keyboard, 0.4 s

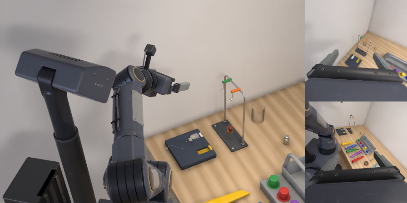R 50 914 596, 26 52 81, 94 -32 -11, 110. L -35 935 1182, 45 55 70, 82 5 -57, 110. Camera 1381, -6 65 76, 100 9 0

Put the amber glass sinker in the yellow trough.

R> r1 w1 L> d28 f40 w27 k2 e7 j2 x18
